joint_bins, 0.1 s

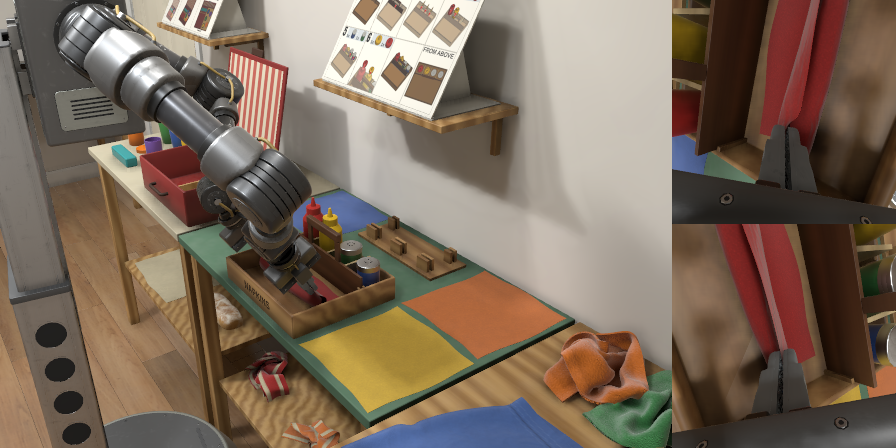R joints 45 51 -109 108 4 -40 2, 416 -251 64, 49 26 -83, 84 12 53, 2. L joints 55 -13 -118 81 -66 -64 -77, 387 -63 64, 54 -5 -84, -84 -12 -53, 2. Torso joints 920. Base. Camera -45 -1450 842, 36 82 -44, 91 -42 -3

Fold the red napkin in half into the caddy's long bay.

123 128 126 126 141 129 118 3 123 127 128 125 129 121 125 1 128 128 128 128
